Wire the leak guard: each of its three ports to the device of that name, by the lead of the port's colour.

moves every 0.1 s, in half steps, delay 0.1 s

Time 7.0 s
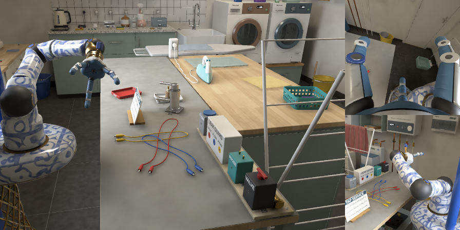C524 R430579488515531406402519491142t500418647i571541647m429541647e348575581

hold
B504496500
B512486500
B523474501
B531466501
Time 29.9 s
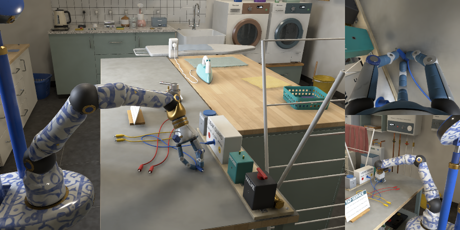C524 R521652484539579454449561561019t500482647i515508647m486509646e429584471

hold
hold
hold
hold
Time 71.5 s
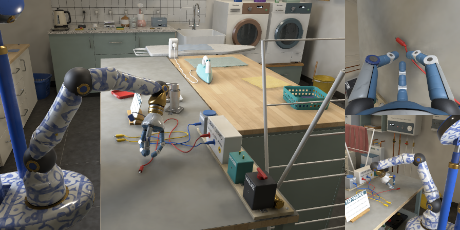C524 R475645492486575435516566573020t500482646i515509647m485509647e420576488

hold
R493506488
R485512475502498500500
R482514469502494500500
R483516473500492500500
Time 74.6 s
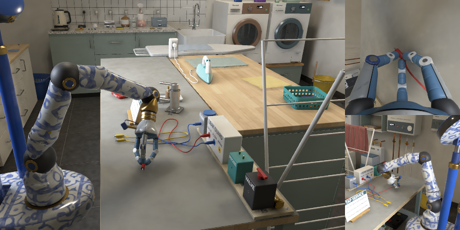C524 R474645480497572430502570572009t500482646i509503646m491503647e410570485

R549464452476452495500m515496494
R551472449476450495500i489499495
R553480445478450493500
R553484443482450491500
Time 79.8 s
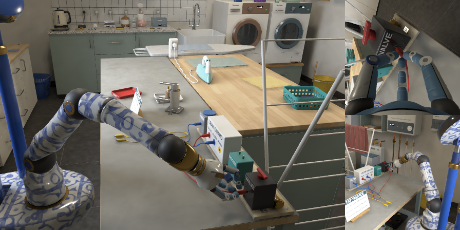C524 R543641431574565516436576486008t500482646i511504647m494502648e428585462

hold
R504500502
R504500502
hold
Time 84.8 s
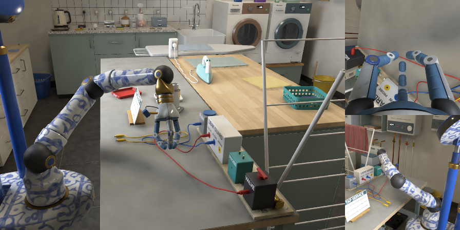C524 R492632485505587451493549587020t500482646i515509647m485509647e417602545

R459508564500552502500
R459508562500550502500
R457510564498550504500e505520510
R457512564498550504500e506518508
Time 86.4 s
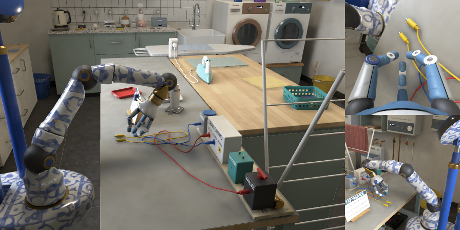C524 R456644531442579482576561523020t500482646i515509647m485509647e413586530

hold
hold
R488508501500502500500e487500509
R474514505500504500500e475500519
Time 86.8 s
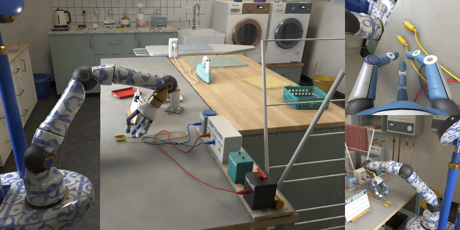C524 R456645532441579483576561522020t500482646i515509647m485509647e412586531

R468516506500506500500e469500524
R472516505500508500500e471502522
R474522505500508500500e477502517
R476524505500508500500
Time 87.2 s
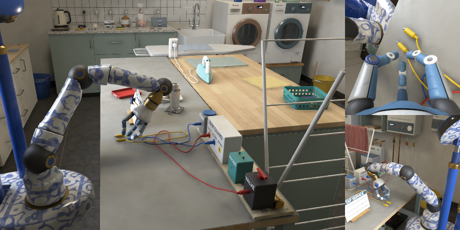C524 R450648533441579486577561518020t500482646i515509647m485509647e406586535

R484524503500506500500
R490522501500506500500
R496514500
Rm499503501
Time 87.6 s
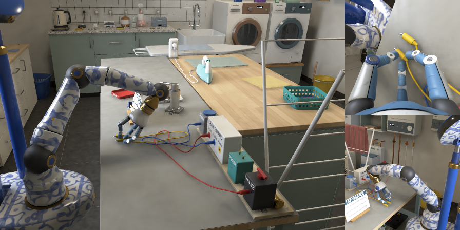C524 R447653533440579489578561515016t500482646i514506645m486505645e405586536

Ri502504502m498505502
R498506500i502506502m498506502
Ri488496498m511497498
Ri484495495m516495495
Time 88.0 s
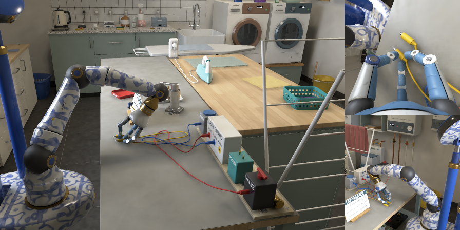C524 R447653533440579489578561515015t500482646i514505645m486505645e405586536

Ri486496496m515496496
Rt500501500i490500498m510500498
Ri491502498m508501498
hold
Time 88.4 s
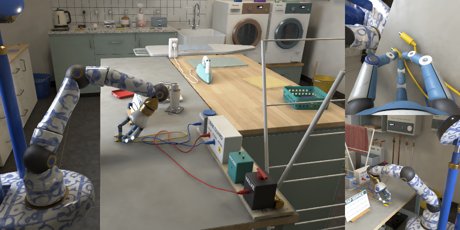C524 R447653533440579489578561515009t500481647i509501645m491501645e405586536

Rm507502498
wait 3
R502492500
R506480498500498500500
R514466493500488498500i490500497m509500497
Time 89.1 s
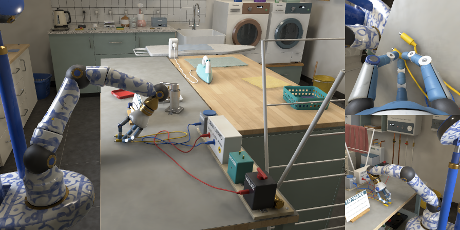C524 R447652534440579489578561515008t500482647i509503646m491503647e405586535

R521460489500476494500i489497496m511497496
R527460485502464492500i487496495m513495495e496500504
R531466484504454492500i487496494m514495494e493504510
R535472480504448492500m515496494e491506514
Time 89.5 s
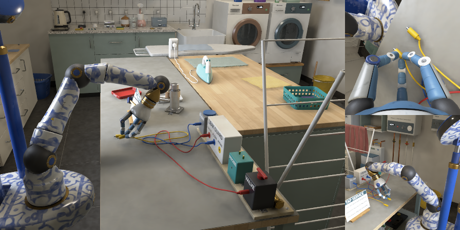C524 R452644531447582479576557531008t500483647i508502647m491502648e405586535

R535474478505448490500i487499495e490502505
R537478476505448490500e490500503
R539480474504448492500e489506511
R539484474504448494500e489512521
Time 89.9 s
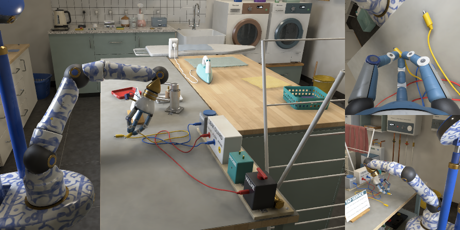C524 R459640526461586466565552556007t500483647i509501648m492502648e403586536

R539486474506448494500e487512521
R539488474506450496500e487508517
R540490472504448496500e489504511
R542492472502448498500e490502507
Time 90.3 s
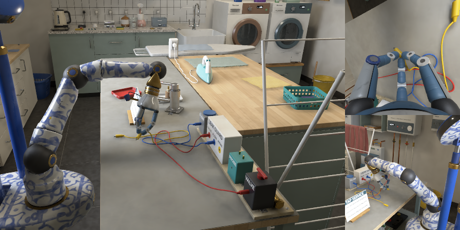C524 R469636520480589458538546580007t500483647i509501648m492502648e400588540

R540492472504448498500e490500503
R542494472504448498500e490496499
R542494470502448498500e490494495
R542496470500448498500e492494498
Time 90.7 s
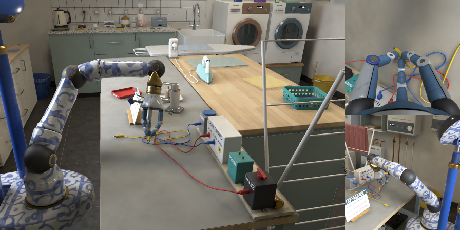C524 R478635514497590456506544590007t500483647i509501648m492502648e399587540

R542496472498450498500e492500502
R542498472498448498500e494504506
R542498472498448498500e496506508
R542498472496448498500e498504508
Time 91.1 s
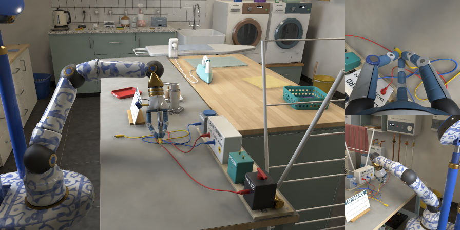C524 R487635508513590458473544585007t500483647i508501648m492502648e398588541

R542500472494450496500e498504506
R542502472494448496500e500504504
R542502472494448496500e500502500
R544502472494448494500e502496496
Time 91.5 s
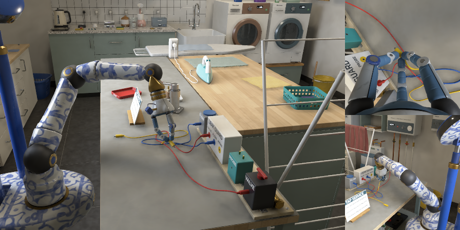C524 R496635502529588463445548568007t500483647i508501648m492502648e399588541

R544502472494448492500e503490490
R544502472495448490500e499476474
R544504472495448490500e499462452
R544506472497450488500e499452434
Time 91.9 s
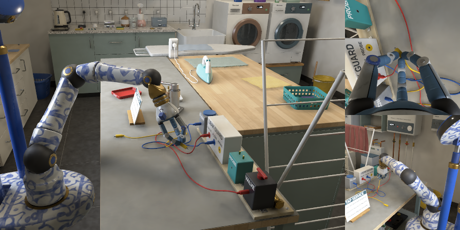C524 R506635496546585473426553542007t500483647i508501648m492502648e399584536

R545508474497448488500e504448418
R545510476497448486500
R545510478499448486500
R545510480501448486500
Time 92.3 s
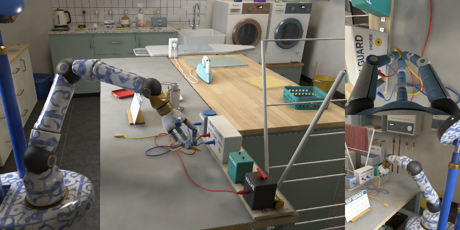C524 R516637492560580491421560512007t500483647i508501648m492502648e402574518

R545512484503450486500
R541510490503460486500
R532508498503472490500
R518504501502484494500
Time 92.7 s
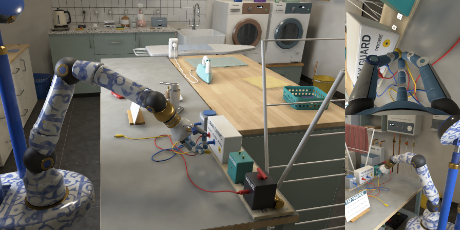C524 R524640489566575509426566489006t500483647i508501648m492502648e407572506

hold
hold
hold
R510494505500500506500
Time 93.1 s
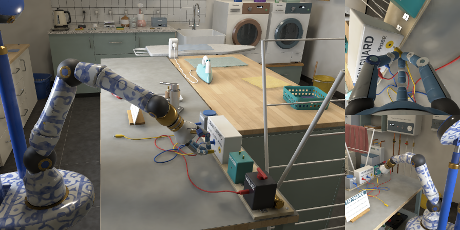C524 R526640489567573514429568485005t500483647i507501648m494501648e410573504

R518488507499500510500
R518494509498500508500
R512500507
R510502507
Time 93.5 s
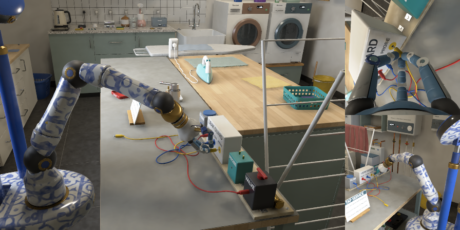C524 R529639491563576513425564484005t500483647i507501648m494501648e414575506

R512502505
hold
hold
R502500500
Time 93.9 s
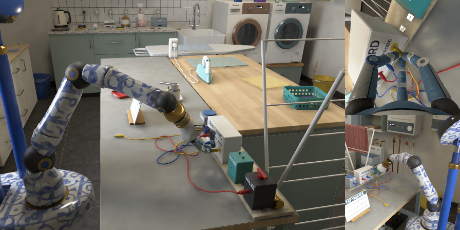C524 R531639491563577513425564484005t500483647i507502648m494502648e415576507

hold
hold
hold
R502498502
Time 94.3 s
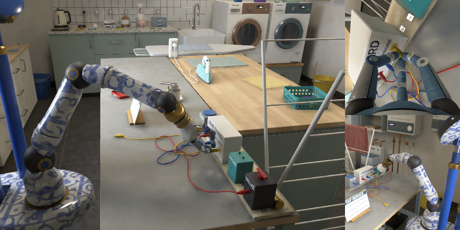C524 R531639491563576513425564484005t500483647i507502648m494502648e415576507

R504496502
R510494503
R516496503
R522496505
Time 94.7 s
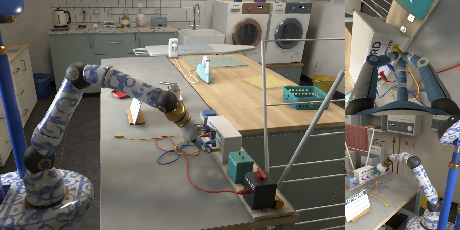C524 R532638491563577513425564484006t500483647i507505648m494504648e416577507

R524498507i488495494m512494493
R526498507
R526498507
R524504507i489492493
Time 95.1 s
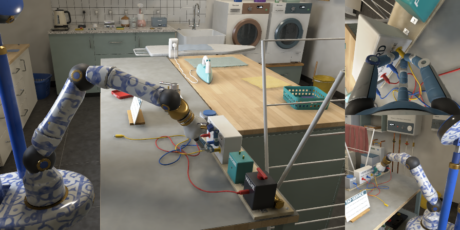C524 R534637492562577513425564484012t500483647i507510649m493510649e419578508

Rm513489492
hold
hold
R508512502i494494497m506494497
R496512500i499500500m500499500
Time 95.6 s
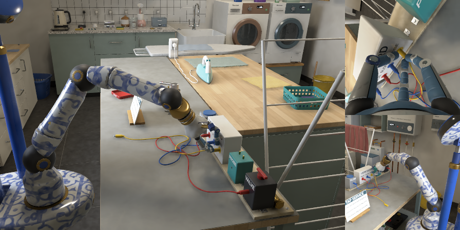C524 R534637492562577513425564484012t500483647i507510649m493510649e419578508

R482510497502500494500t500499500i501501500m499501500
R472502495502500492500t500498500i502503500m498503500
R464494492503500490500t500497500i502504500m497504500
R468488492503500490500t500495500i505503500m495504500
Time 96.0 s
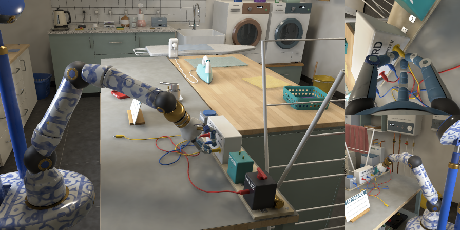C524 R529638491566574514428568485015t500481647i509512649m492511649e412574505

R480490493t500497500i508501499m492502499
Rt500499500i506499498m494499498
R500498500t500502500i504497498m496498498
Rt500504500m498498499
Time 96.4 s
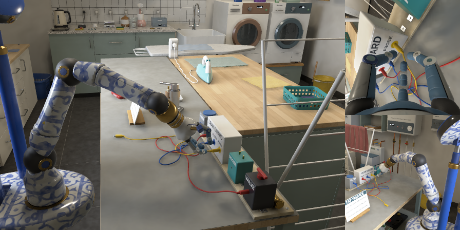C524 R527637490568572515430569485023t500479647i515511647m485511647e409572503

R498498500t500504500m499498500
R486490503498510504500i500499500m500499500
R474480507498524508500
R463478518499536512500
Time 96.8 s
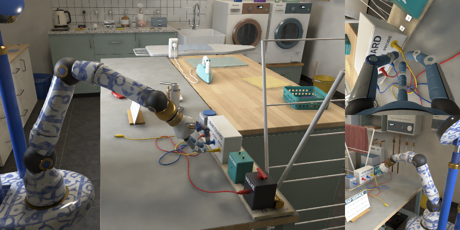C524 R525635490567573511428568488020t500482647i516509647m484509647e407572504

R459484522499546514500e468516582
R454486528499550516500e476534611
R456486534501552516500
R456488534503552514500
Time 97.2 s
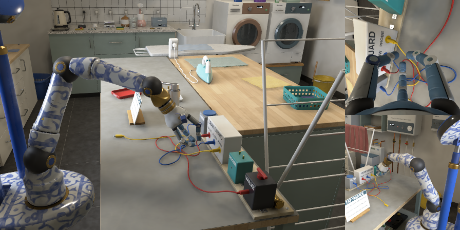C524 R516632494560579491422561513020t500483647i515509647m484509647e401574518

R456494534503552514500
R456496536503552514500
R460498536505552512500
R460500534505552510500
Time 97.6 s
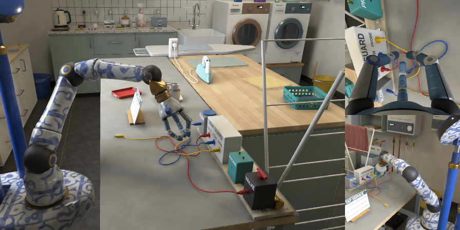C524 R506630502544585472429552547020t500483647i515509647m485509647e400587539

R458500534505552510500
R458502536507552510500
R460504536508552508500
R460504534508552506500
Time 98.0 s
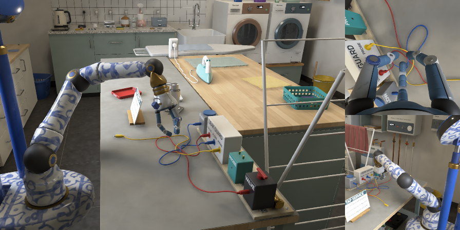C524 R497630509528589463448546572020t500483647i515509647m485509647e402595546

R460504534506550506500
R460504534506550504500
R460506534506552504500
R458508534504552502500
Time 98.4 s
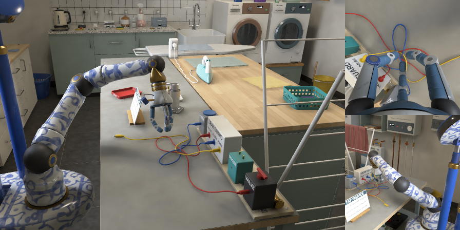C524 R488631516512591460476542588020t500483647i515509647m485509647e404600550

R460508534502552502500
R460508536502552502500e510512505
R460508534502552502500e510510503
R460508534500552502500e510514505
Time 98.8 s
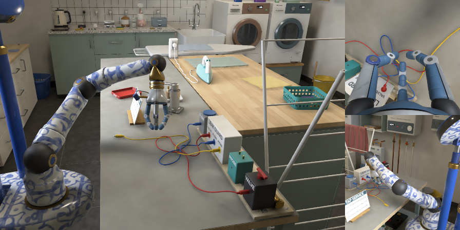C524 R479632523497591459510541591020t500483647i515509647m485509647e405604552

R460510534498552502500e512520509
R460510532498552504500e510514505
R460510532498550504500e500486492
R460512532498552504500e491454472
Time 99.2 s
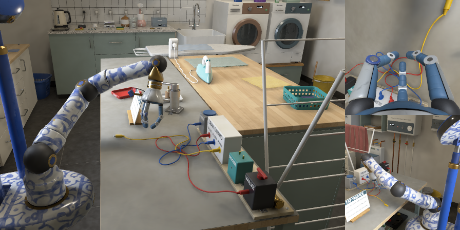C524 R471634530481590461541543580020t500483647i515509647m485509647e406605553

R460512532498552504500e490436457
R460512532496552506500e497434448
R462512532496550506500e501440446
R460514530496550506500e505450448
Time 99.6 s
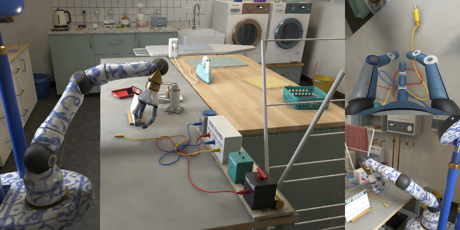C524 R462637537465588468566547559020t500483647i515509647m485509647e405593543

R460518528496550506500e504464458
R461522526496552508500e503478474
R463524522498550508500e498490492
R471524515500540506500e492500506
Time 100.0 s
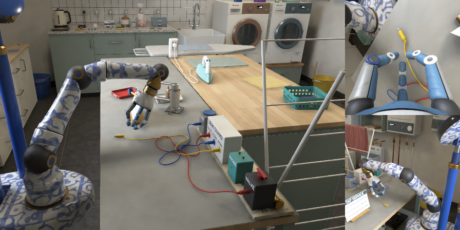C524 R454642543451585480579553531020t500483647i515509647m485509647e405587537

R478524509500528506500
R488514503500516504500
R496504500
hold
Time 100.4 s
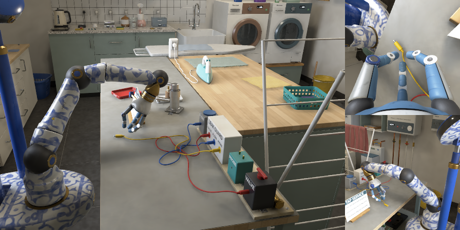C524 R450645545447584487581555519020t500483647i515509647m485509647e404588539

hold
R486510495500506500500
R471520488500512500500e470494506
R467528486500516498500e465500514
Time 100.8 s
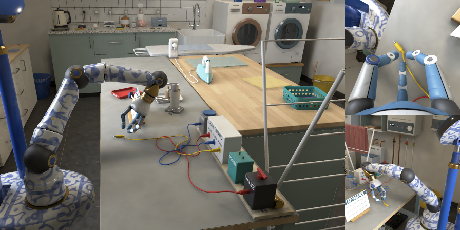C524 R448646544446584489582555517020t500483647i515509647m485509647e403588539

R472532491500518498500e471506518
R482530493500518500500e483512519
R490524495500516500500e493516520
R498514498
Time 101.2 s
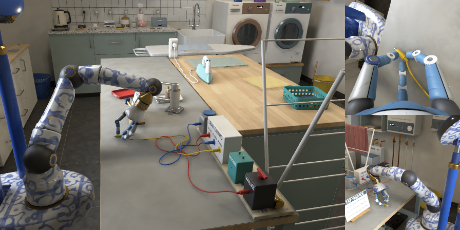C524 R443652542446584496584554507018t500483647i515508646m485508646e397588542

R498510500
Ri501504502m498504502
Ri501505502
Ri501506502m497506503
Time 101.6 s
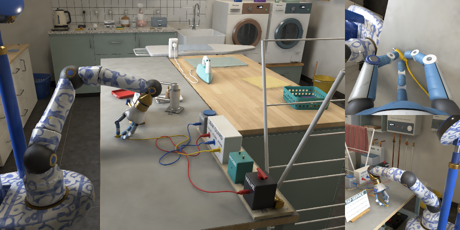C524 R443653542446584497584554505015t500483647i514505645m487505645e397590543

Ri489497499m511496498
Ri483495495m516494495
Ri485496496m514495496
Rt500502499i491499497m510498497
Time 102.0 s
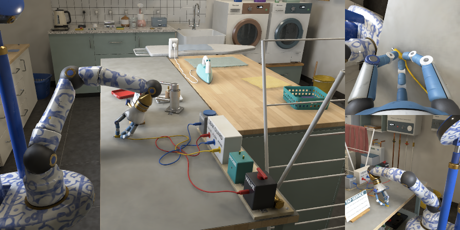C524 R443653542446584497584554505009t500480647i509502645m491502645e397590543

Rt500504499i492501498
hold
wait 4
R502494498
R506482496500498500500
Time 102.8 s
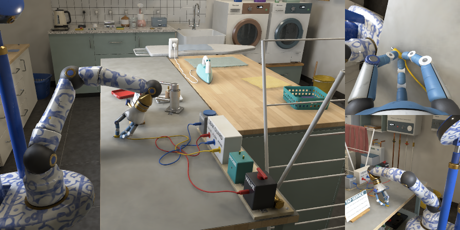C524 R443653542446584497584554505008t500482647i510502646m492502646e397590543

R517466487500488498500i490500497m510498496
R527456477500476496500i488498496m511497496
R536456466500462492500i487497495m513496495
R540464462503452490500i486496494m514495494
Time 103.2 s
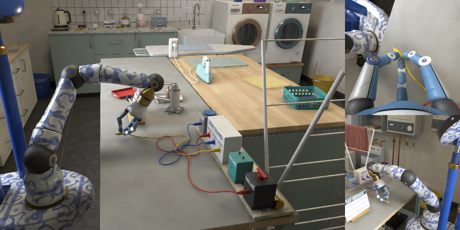C524 R449645537450586489584552518007t500484646i509502647m492502647e399588540

R542470458503446490500
R542476456503446490500m514497494
R543480452504446492500
R545482452506446492500
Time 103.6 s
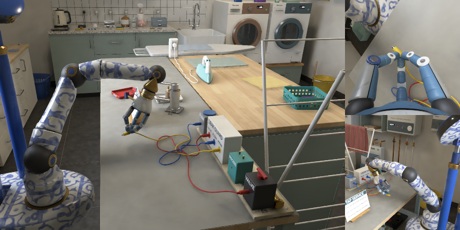C524 R458640528462589475573545551004t500484646i508500647m494500647e400585536

R545484452504446492500
R545486452504446492500e496494496
R545490452504446494500e497506512
R545492452504446496500e499508512
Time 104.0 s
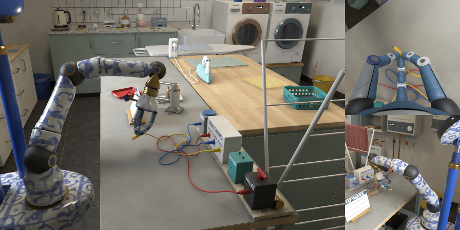C524 R466637518476591468554540574004t500484646i508500647m494500647e400583533

R545492450504446496500e500504506
R545492450504446498500e502502502
R545494450502446498500e504500498
R547496450500446498500e504496492
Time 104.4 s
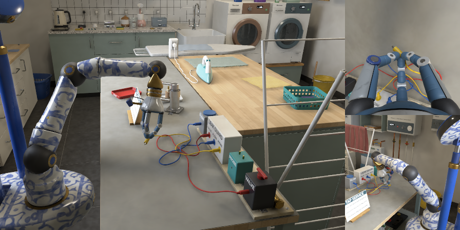C524 R477635507492593464517537591004t500484646i508500647m494500647e401584534

R547496450500446498500e505494488
R547496450500448498500e507496490
R547498450498448498500e508500496
R545498450496446498500e510502499
